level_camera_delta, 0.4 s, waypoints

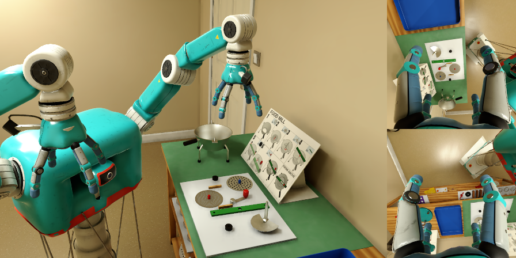R -242 335 509, 0 100 0, 62 0 78, 126, tips 0 -73 123, 72 0 123, 0 72 123, -72 0 123. L 120 308 811, 2 100 -1, -62 0 -78, 126, tips 0 73 123, 73 0 123, 0 -73 123, -73 0 123. Base. Camera 830, 0 42 91, 100 0 0

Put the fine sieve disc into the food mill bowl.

R498499501500500500500 L498499502500500500500 B503497529
